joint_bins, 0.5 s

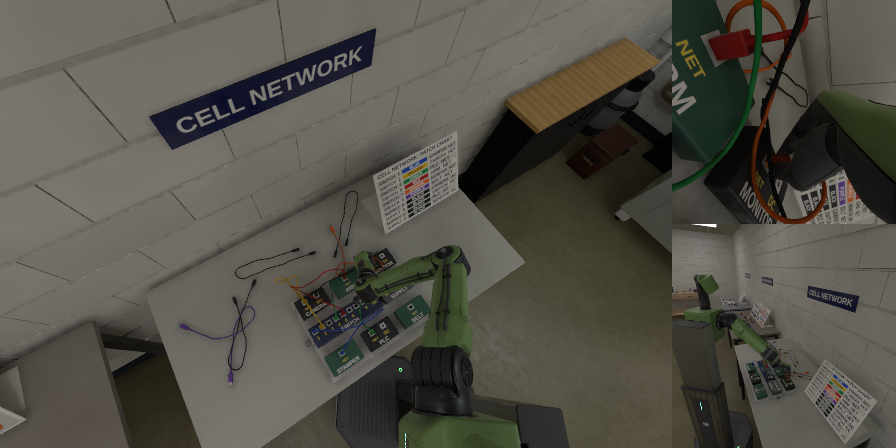R joints -42 59 110 -89 70, 170 -556 913, -54 -41 -73, 62 -78 -2, 0, tips 15 38 124, 16 58 126, 7 45 63, -11 43 56. Torso joints 836. Base. Camera 308 -147 2116, 1 -42 -91, -100 -7 2

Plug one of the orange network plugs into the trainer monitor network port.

128 131 134 121 129 0 128 128 128 128 128 128 128 128 128 128 128 128 128 128 128 128
